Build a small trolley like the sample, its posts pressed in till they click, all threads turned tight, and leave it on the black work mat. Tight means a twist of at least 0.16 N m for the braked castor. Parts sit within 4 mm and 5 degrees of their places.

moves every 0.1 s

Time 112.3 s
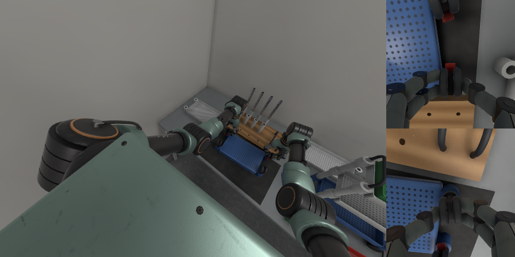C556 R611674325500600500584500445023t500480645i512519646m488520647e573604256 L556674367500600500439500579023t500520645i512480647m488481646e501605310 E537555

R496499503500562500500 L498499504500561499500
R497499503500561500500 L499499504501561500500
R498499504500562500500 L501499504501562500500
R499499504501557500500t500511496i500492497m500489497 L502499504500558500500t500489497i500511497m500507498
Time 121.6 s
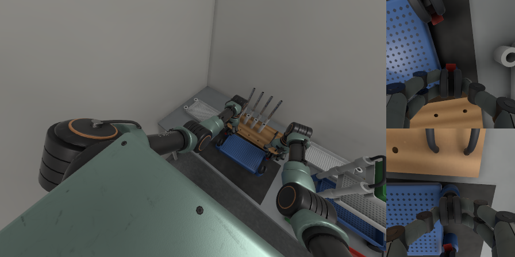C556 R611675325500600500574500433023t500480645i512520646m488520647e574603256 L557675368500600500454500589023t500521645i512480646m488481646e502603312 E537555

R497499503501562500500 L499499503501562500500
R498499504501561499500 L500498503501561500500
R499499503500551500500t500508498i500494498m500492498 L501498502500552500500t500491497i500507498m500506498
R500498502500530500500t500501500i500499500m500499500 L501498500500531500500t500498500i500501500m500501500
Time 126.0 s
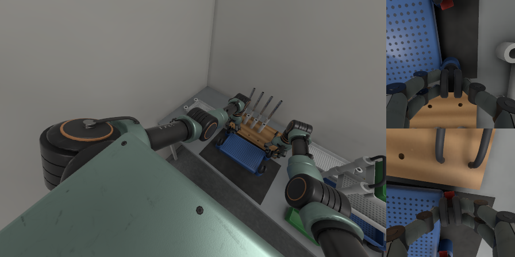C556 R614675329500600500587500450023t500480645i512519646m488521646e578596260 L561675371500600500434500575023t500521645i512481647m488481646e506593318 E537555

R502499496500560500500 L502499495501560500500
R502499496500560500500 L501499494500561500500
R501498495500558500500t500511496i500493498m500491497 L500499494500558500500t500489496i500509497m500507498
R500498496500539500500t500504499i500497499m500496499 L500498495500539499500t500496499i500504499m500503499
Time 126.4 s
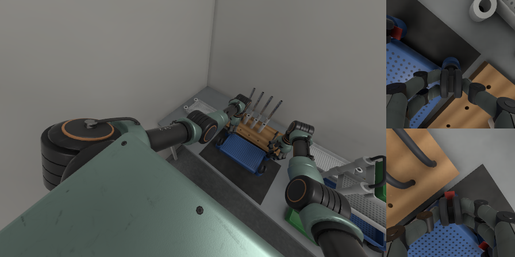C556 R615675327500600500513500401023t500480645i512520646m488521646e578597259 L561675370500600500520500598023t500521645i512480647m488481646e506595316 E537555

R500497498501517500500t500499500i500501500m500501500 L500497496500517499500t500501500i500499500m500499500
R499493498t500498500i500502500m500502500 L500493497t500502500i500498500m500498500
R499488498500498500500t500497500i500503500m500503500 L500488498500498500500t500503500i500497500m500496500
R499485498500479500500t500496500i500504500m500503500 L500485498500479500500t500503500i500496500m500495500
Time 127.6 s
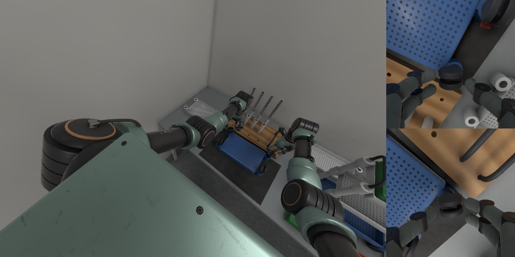C556 R615669327500600500600500506038t500471645i512527646m488528647e576600257 L561669369500600500404500526039t500528646i512473647m488473647e505599313 E537555

R499499498500440500500 L499499498500440500500
R499499498500439500500 L499499498500439500500
R499499498500439500500 L499498499500439500500
R499499498500438500500 L499499499500438500500
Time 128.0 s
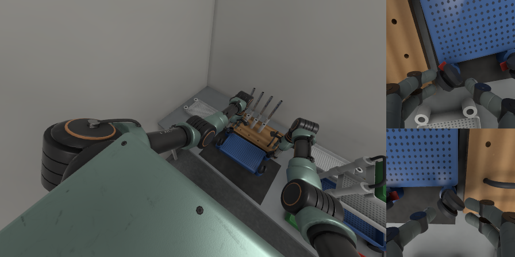C556 R614669327500600500553500585038t500471645i512527646m488528647e576600257 L561669369500600500423500437039t500528646i512473647m488472647e505598313 E537555

R499500499500439500500 L499500499500439500500
R500501499500446500500 L499502498500446500500
R500500499500468500500 L499501498501468500500
hold
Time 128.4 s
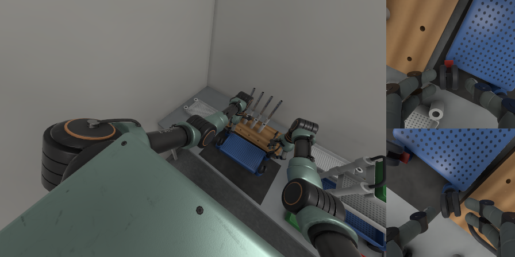C556 R615670327500600499494501600038t500471645i512527646m488528647e576599257 L562670369500600500473500404039t500528646i512473647m488472647e505598314 E537555

hold
L498498499500500499500
hold
hold
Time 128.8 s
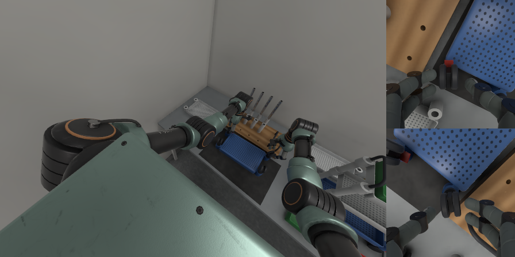C556 R615670327500600499494500600038t500471645i512527646m488528647e576599258 L561670369500600500473500404039t500528646i512473647m488472647e505599313 E537555

R499504499501495500500t500505500i500496500m500495500 L501504500500498500500t500495500i500505500m500505500
R499510499501491500500 L501509501500495500500
R499511498i500496500m500495500 L500510501t500495500i500505500m500505500
R500507499t500505500i500496500m500495500 L499508500500498500500t500495500i500505500m500505500
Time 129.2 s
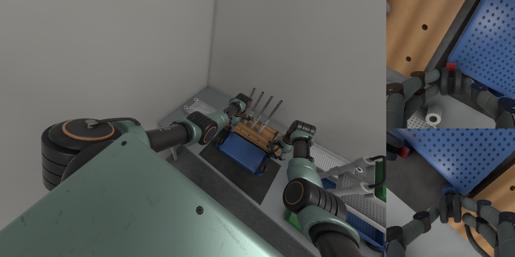C556 R615674327500600500486500599030t500476645i512523646m488523647e577599258 L562674370500600500478500402029t500523646i512477647m488477647e506595315 E537555

R499503498t500505500i500496500m500495500 Lt500495500i500505500m500505500
R499500498500503499500i500496500m500495500 L498500498500504500500t500499500i500505500m500505500
R498500496500523500500t500499500i500496500m500499500 L497499497500524500500i500502500m500505500
R498500496500545500500t500503499i500498500m500496499 L496499496500546500500t500496499i500503499m500502499
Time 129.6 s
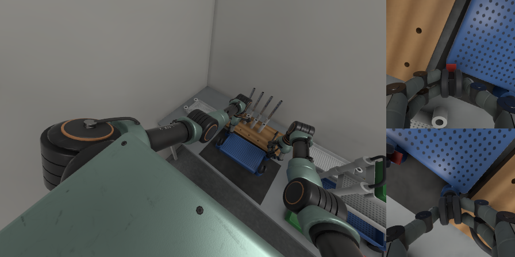C556 R615675327500600500498500600025t500478646i512520646m488521647e577599258 L562675370500600500466500406026t500523646i512480647m488481647e506594317 E537555

R498500494500557500500t500509497i500495498m500492497 L496500495500558500500t500489497i500507498m500505498
R497499494500559500500t500515495i500493497m500488496 L495499495500560500500t500484494i500511496m500508497
R496499495500559500500t500515495i500492497m500488496 L494499496500560500500t500483494i500512496m500509497
R495499496500561500500i500491497m500487496 L494499498500561500500i500513496
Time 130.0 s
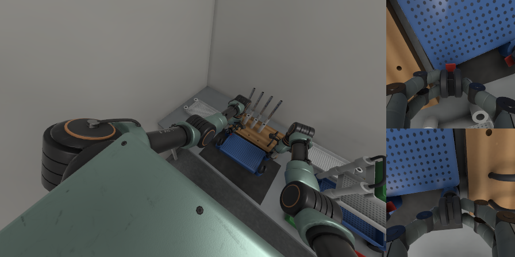C556 R614675325500600500572500570023t500480645i512520646m488521647e576601256 L561675368500600500408500461023t500521645i512480647m488482646e505598314 E537555

R495499497501560500500 L494499499500561500500
R495499498501560500500 L494498501501561500500
R495499499500560500500 L495498502501561500500
R495499500500561501500 L495499503500561500500
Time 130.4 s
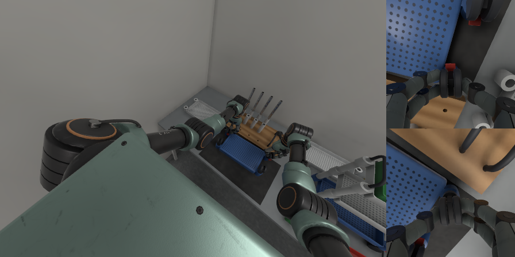C556 R612675325500600500599500483023t500480645i512520646m488521647e574603255 L559675369500600500415500553023t500521645i512480647m488482646e503600313 E537555

R495499501500559500500 L496499503500560500500
R495499502500561500500 L497498504500562500500
R496499503500560500500 L498499504500562500500
R497499503501560500500 L499499504500562500500
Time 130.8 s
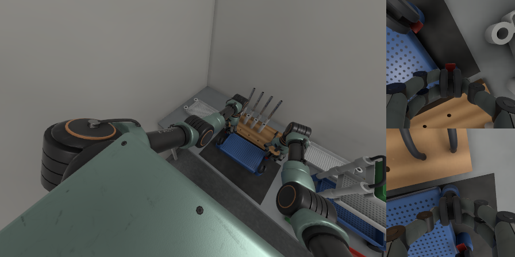C556 R611675326500600500561500421023t500480645i512520646m488521647e574603256 L558675370500600500474500597023t500520645i512480647m488481646e503599315 E537555

R498499504501560500500 L500498502500552500500t500491497i500508497m500506498
R499499504501561500500 L500498501500531499500t500499500i500501500m500501500
R500499504500554500500t500509497i500494498m500491497 L500496499t500501500i500499500m500499500
R500498502500532500500t500502500i500498500m500498500 L500491498t500502500i500498500m500497500
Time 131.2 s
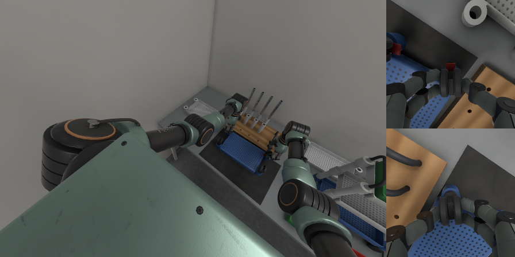C556 R611675327500600500479500402023t500480645i512520646m488521647e574601258 L558674371500600499522500598027t500523646i512478647m488480647e503598316 E537555

R500496500t500499500i500501500m500501500 L500487498501493500500t500503500i500497500m500496500
R500492498501502500500t500497500i500502500m500502500 L499486499501472500500t500505500i500494500m500493500
R499488498501495500500t500496500i500503500m500503500 L498488498500451500500t500505500m500494500
R499486499500474500500t500494500i500505500m500505500 L498492498500441500500
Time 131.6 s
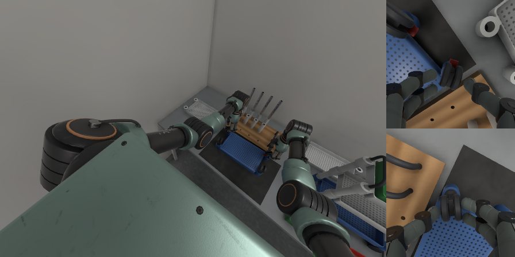C556 R611672327500600501480501402030t500477646i512523646m488524647e573602257 L558669371500600500476500597037t500527646i512473647m488474647e502601314 E537555

R499488499500453499500t500494500i500505500 L498496498500440500500i500499499
R499491499500441499500 L499499499500439500500
R499496497500439500500 L499499499500439500500
R499498498500438500500 L499499499500439500500
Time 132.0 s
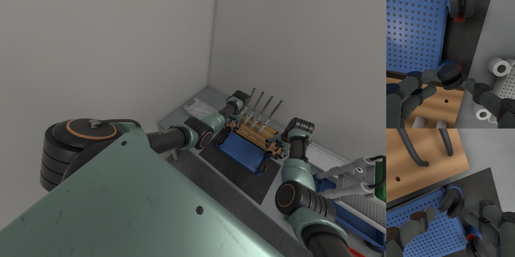C556 R611669327500600501548500412038t500472646i512527646m488528647e573602257 L558669371500600500417500555039t500528646i512473646m488473647e503601314 E537555

R499499498500439500500 L499499498500439500500
R499499498500440499500 L499498498500440500500
R499499498500440499500 L499498498500440500500
R499499498500440500500 L499499498500440500500
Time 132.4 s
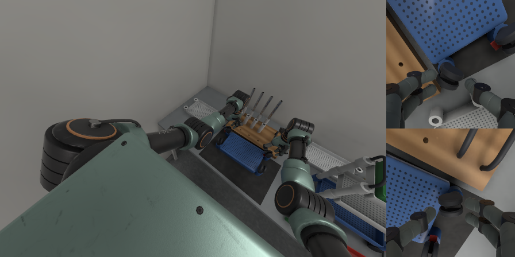C556 R610670327500600500599500490039t500471646i512527646m488528647e573603256 L558669370500600500407500463039t500528646i512473646m488473647e503601314 E537555

R499498499500439500500 L499499498500439500500
R500498499500440500500 L499499499500440500500
R500499498500439500500 L500500499500439500500
R500500498500440499500 L499501499501452500500
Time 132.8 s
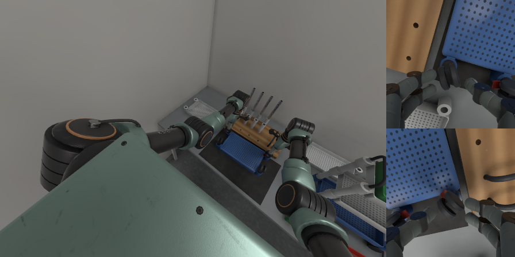C556 R611669327500600500573500568039t500471646i512527646m488528647e573602257 L558670370500600500466499406039t500528646i512473646m488473647e503600314 E537555

R500501498500438499500 L499501498501474500500
R499501499500450500500 L499500498500493500500
R499500499500472500500
L499498499
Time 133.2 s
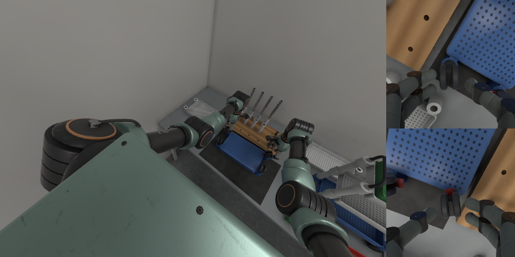C556 R611670327500600500525500597039t500471646i512527646m488528647e573602257 L558670370500600500478500402039t500528646i512473646m488473647e503600314 E537555

hold
R499498499500500500500
hold
hold
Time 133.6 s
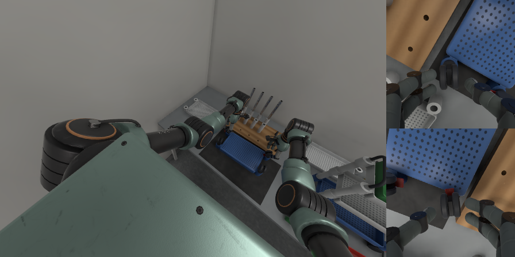C556 R611670327500600500525500597039t500471646i512527646m488528647e573602257 L558670370500600500478500402039t500528646i512473646m488473647e503600314 E537555

R500505498500496500500t500505500i500496500m500494499 L499504500500495499500t500494499i500505500m500505500
R500510498500493500500 L500510500500490499500
R500511498500495500500t500505500i500496500m500494499 L500511500500492500500t500494500m500505500
R499508499t500505500i500496500m500495500 L500508499t500495500i500505500m500505500
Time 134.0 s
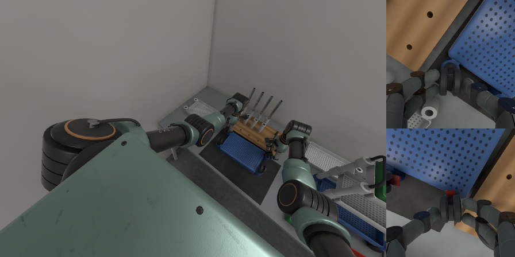C556 R611674327500600500519500598029t500476646i512523646m488522646e574601257 L559674371500600499487499401028t500523645i512477646m488478647e503598315 E537555

R499504499t500505500i500496500m500496500 L499503499t500496500i500504500m500505500
R499500499500502500500t500505500i500496500m500496500 L498500499501503500500t500500499i500504500m500505500
R499499500500517500500t500500499i500496500m500501500 L498499500501519500500t500493498i500504499m500505499
R500499501500532500500t500507498i500496499m500495499 L499500501500536500500t500478491i500515495m500515494
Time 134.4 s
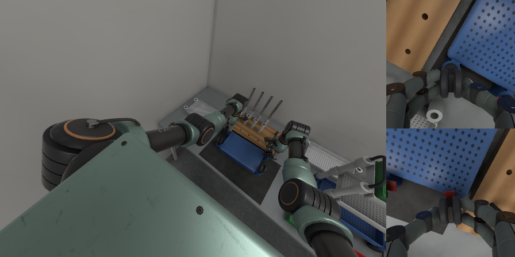C556 R611675327500600500527500596025t500478646i512521647m488521647e575600258 L559675371500600500477500403025t500522645i512479647m488481647e504597316 E537555

R500499501500533500500t500522491i500486495m500483494 L499499501500536500500t500466482i500525489m500524489
R500499500500525500500t500534482i500477490m500473488 L499499501500527500500t500463479i500529487m500527487
R499499500501513500500t500537478i500474488m500469485 L499499500500513500500m500527487
Rt500537478 L499498499500505500500i500529486
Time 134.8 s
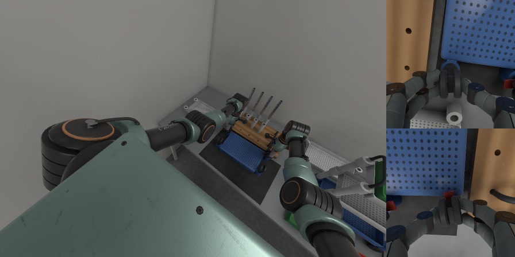C556 R611675328500600500559500581021t500481645i512518646m488520646e575599259 L559675372500600500443500418022t500519645i512480646m488482646e504595317 E537555

Rt500536479
R499498499500501500500
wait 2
L498498498
hold
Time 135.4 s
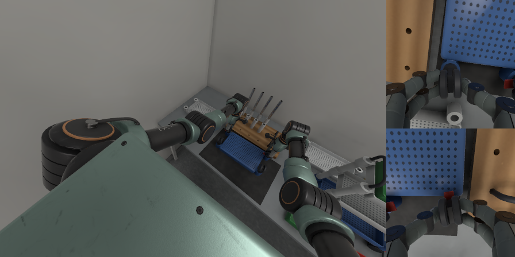C556 R611675328500600500560500580021t500481645i512518646m488520646e575599258 L559675372500600500443500418022t500519645i512480646m488482646e504596317 E537555

R499498499500502500500 L498498498500503500500
R500498499500506500500 L498498499500507500500
R500498499500508500500 L498498499500509500500
R500498499500509500500 L499498499500509500500
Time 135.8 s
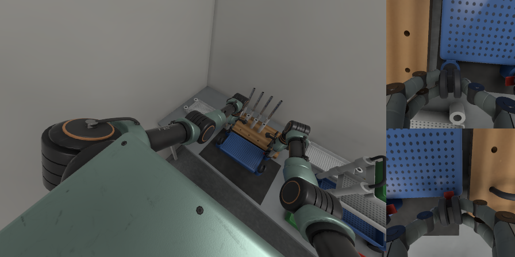C556 R611675328500600500565500576021t500481645i512518646m488520646e575599258 L559675372500600500437500422022t500519645i512480646m488482646e504596317 E537555

R500498499500507500500 L499498499500507500500
hold
L498498498
hold
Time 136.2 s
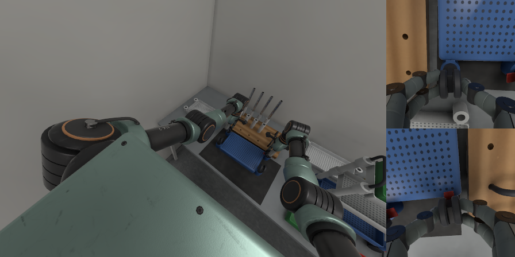C556 R611675328500600500569500572021t500481645i512518646m488520646e575599259 L559675372500600500433500426022t500519645i512480646m488482646e504595317 E537555

hold
hold
L498498498500505500500
L498498498500508500500
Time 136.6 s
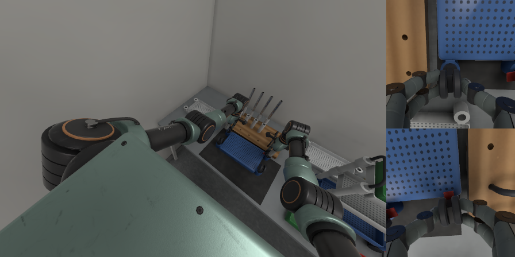C556 R611675328500600500569500572021t500481645i512518646m488520646e575599259 L559675372500600500432500427022t500519645i512479646m488482646e504595317 E537555

L498498498500507500500
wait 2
R499497499t500528486i500481492m500476490 L498497498t500473486i500524490m500521491
Rt500510497i500493498m500491498 Lt500490497i500508498m500508498
R500496499t500499500i500501500m500501500 L498496498t500501500i500499500m500499500
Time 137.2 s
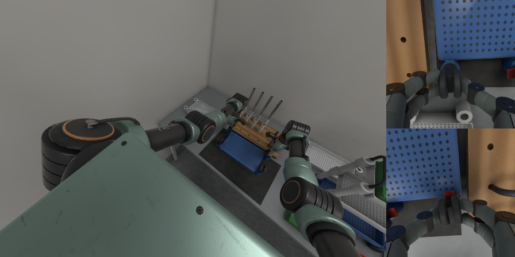C556 R611675328500600500569500572022t500480645i512518646m488520646e575599258 L559675372500600500428500431022t500519645i512479646m488482646e504596317 E537555

R499494499t500498500i500502500m500502500 L499494498t500502500i500498500m500498500
R499486498t500498500i500503500m500503500 L499486498t500503500i500497500m500497500
R499479498500498499500t500497500i500504500m500504500 L499478498500498500500t500503500i500497500m500496500
R500476498500486499500t500493500i500508501m500506500 L500474498500486500500t500508500i500494500m500492500
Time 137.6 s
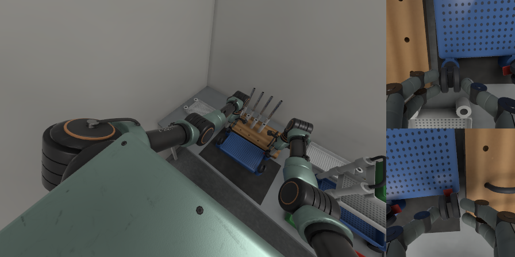C556 R611672328500600500569500572028t500476646i512520646m488523647e574600258 L559672372500600500428500431028t500523645i512476647m488479647e503598315 E537555

R501477498500473500500 L502475498500472500500i500495500
R503477498500462500500i500506501 L503477496501462500500t500505500
R503480497500458500500i500503500m500502500 L503480495501458500500
R503483496500459500500 L501484493500458500500
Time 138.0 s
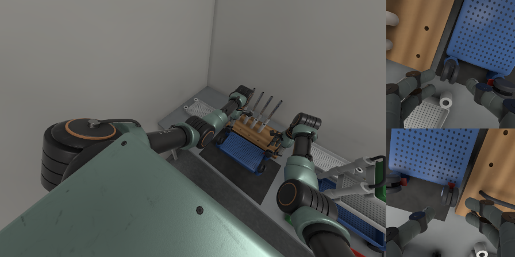C556 R612662328500600501528499596041t500470646i512528647m488528647e573601257 L560662371500600501468501405042t500530645i512471647m488471647e504599313 E537555

R502487494500463500500 L499487494499462500500
R501491494499472500500 L498492494499471500500
R500494495499479500500 L499494496500479500500
R500497497500488500500 L499498497500488500500
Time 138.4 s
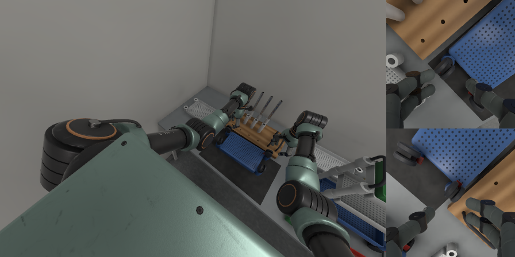C556 R613658327500600500489500599042t500470646i512528647m488529647e574602257 L560658370500600500508500400042t500530645i512471647m488471647e504600312 E537555

hold
hold
R499498499
B499500500
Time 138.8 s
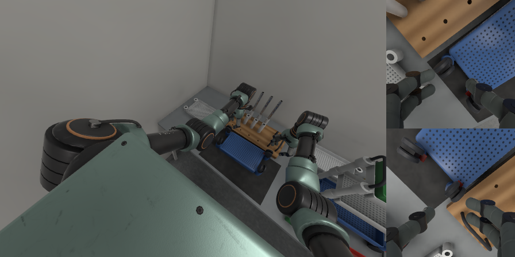C556 R613658326500600500482500598042t500470646i512529647m488529647e573602256 L560658369500600500515500401042t500530645i512471647m488471647e504600312 E537555

L499498499 B491503498
B478509495
B463516492
R494495496500500499500 B453520491
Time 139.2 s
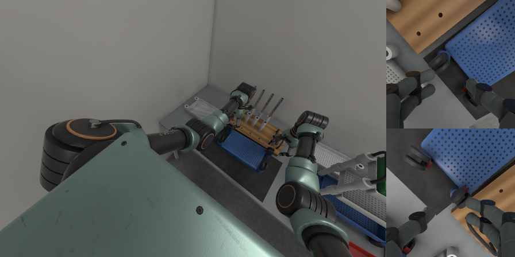C556 R612659325499600500482500598042t500470646i512529647m488529647e570602255 L559658368499600500515500401042t500530645i512471647m488471647e501601310 E537555

B450521490
B457518491
B470513494
B485506497
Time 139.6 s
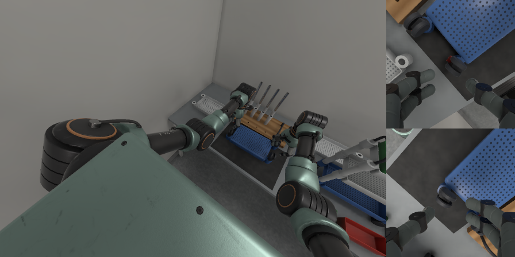C556 R614657327501600500482500598042t500470646i512529647m488529647e576602259 L562657370500600501515500401042t500530645i512471647m488471647e507600314 E537555

hold
hold
hold
hold
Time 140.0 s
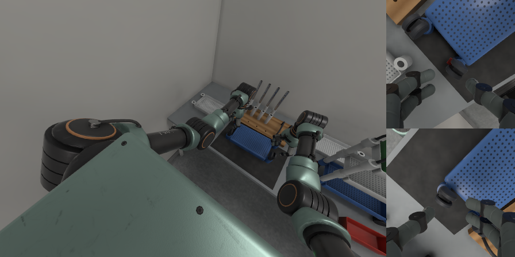C556 R613658326500600500482500598042t500470646i512529647m488529647e573602256 L560658369499600500515500401042t500530645i512471647m488471647e503600312 E537555

hold
hold
hold
hold
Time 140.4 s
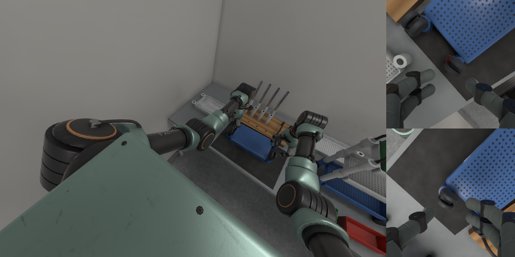C556 R613658326500600500482500598042t500470646i512529647m488529647e574602257 L561658369500600500515500401042t500530645i512471647m488471647e505600312 E537555

hold
hold
R500499498500492499500t500502500i500498500m500498500 L500499497500492500500t500498500i500502500m500502500
R502499497500484499500t500507498i500495499m500494499 L502500496500483499500t500492499i500506499m500506499
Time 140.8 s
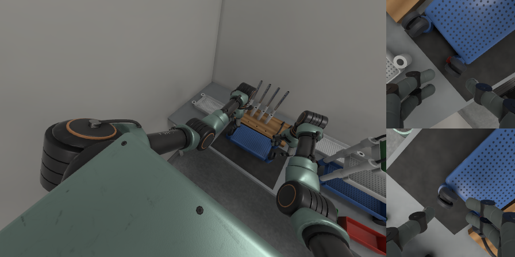C556 R613658326500600500481500598042t500470646i512529647m488529647e573602256 L560658369500600500516500401042t500530645i512471647m488471647e504600312 E537555

R505500498500475499500t500504499i500497499m500497499 L504500497501474499500t500496499i500503499m500503499
R507501499501467499500t500499500i500501500m500501500 L505501498501466499500t500501500i500500501m500499500
R505503500501461499500t500497501i500502501m500502501 L503503498501461499500i500498501m500498501
R501507498500458500500 L500505498501458499500
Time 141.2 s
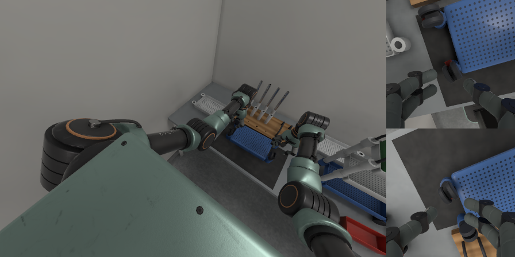C556 R616659326502600501440500580037t500472645i512527646m488527646e574602256 L562659369501600501559500419037t500527645i512473647m488473646e505600311 E537555

R497511495499461501500 L496511495500460500500
R496514493499467501500 L495514493499466500500
R497517494499479501500 L496518493499478500500
R498516497499491500500 L498517497499490500500
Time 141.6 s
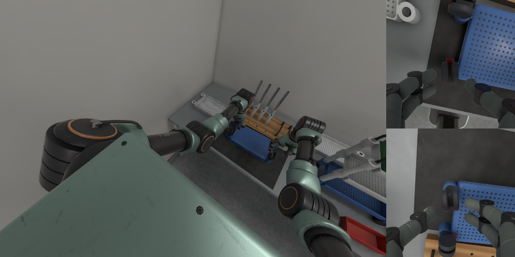C556 R615665324500600500411500545039t500472645i512527647m488527647e575603255 L561665367500600501589500455039t500528645i512473647m488473647e504602310 E537555

R499510499500498500500 L499510499
hold
hold
hold
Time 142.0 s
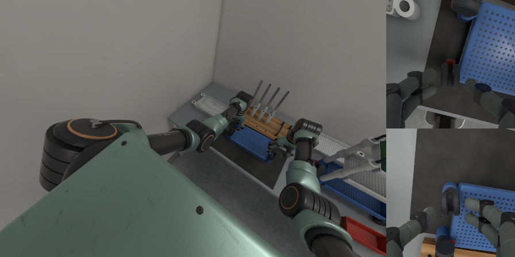C556 R615668324500600500410500543039t500472645i512527647m488527647e575603255 L561668367500600500590500457039t500528645i512473647m488473647e504601311 E537555

hold
hold
R500507499t500505500i500494500m500494500 L499508499t500496501i500506500m500506500
R500514499500501499500 L499515499
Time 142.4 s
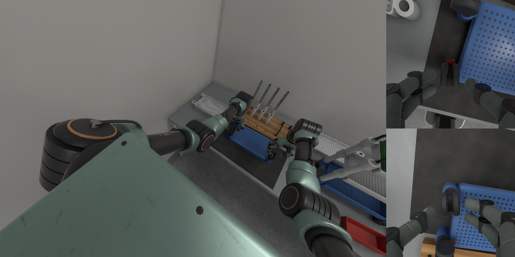C556 R615669325500600500410500543037t500472645i512527647m488527647e575602255 L561669367500600500590500457037t500528645i512473647m488473647e504601311 E537555

R500515498t500505500i500494500m500494500 L499515499500500501500t500495500i500506499
R499509499t500505500i500494500m500494500 L500508499t500494500i500506500m500506500
R499504498t500505500i500494500m500494500 L499503499t500494500i500503500m500506500
R500501498500504500500t500505500i500499499m500499499 L499501498500504499500t500495500i500501500m500501500
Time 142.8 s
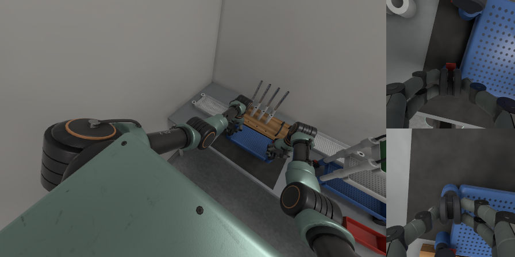C556 R615673324501600500410500544025t500478646i512520647m488521647e576602256 L561674367499600500590501457026t500522646i512479647m488479647e505599312 E537555

R501500497500523500500t500503499i500497499m500496499 L501500497500524500500t500497499i500503499m500503499
R502501496500544500500t500508497i500493497m500492497 L502500496500546500500t500492497i500508498m500507498
R502500495500555500500t500512495i500488496m500487496 L502500495500559500500t500488495i500512496m500511496
R501500495500557500500t500513495i500488496m500487496 L501500494500562500500t500486495i500513496m500513496
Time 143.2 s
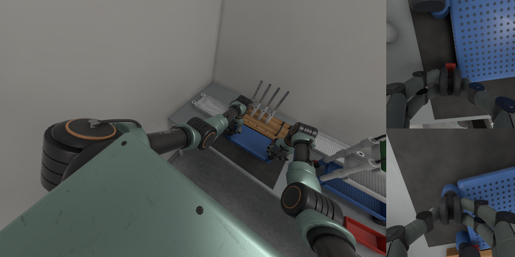C556 R616674324500600500443500582023t500480645i512520646m488520647e576602255 L562674366500600500556500417024t500520646i512479647m488480647e505599312 E537555

R500500494501558500500i500488496 L500499494500562500500t500486495i500513496
R499499494501556500500m500487496 L499499494500559500500
R498499494500556500500 L498499494500559500500
R498500495500555501500 L497499495500559500500
